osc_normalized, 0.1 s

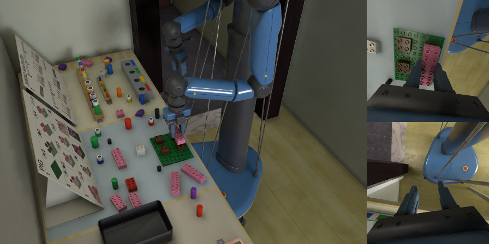R 75 -216 88, -19 -1 -98, -9 100 0, 46. L 329 97 63, 0 0 -100, -96 27 0, 30. Base. Camera 958 942 1056, -46 -59 -67, -79 61 0

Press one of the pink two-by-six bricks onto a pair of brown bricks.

[0.000, 0.000, 0.000, 0.000, 0.000, 0.000, 0.02, -0.001, -0.001, -0.027, 0.000, 0.000, 0.000, 1.00, 0.000, 0.000, 0.000]
